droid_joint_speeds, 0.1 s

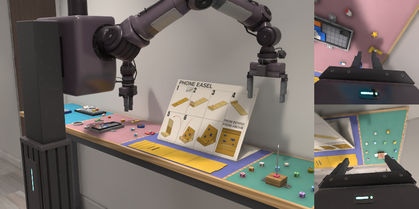R joints -25 126 3 83 -69 35 98, 446 -548 1058, 0 0 -100, 0 -100 0, 110. L joints 93 47 -111 87 -72 3 56, 517 277 883, -1 0 -100, 96 28 -1, 30. Torso joints 752. Base. Camera -667 -1124 1285, 69 69 -20, 71 -71 -1

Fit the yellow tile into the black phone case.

[0.01, 0.00, 0.00, 0.01, -0.01, 0.00, 0.00, 0.00, -0.28, -0.32, 0.02, -0.67, 0.19, 0.08, 0.10, 0.73, -0.001, 0.000, 0.000, 0.00]
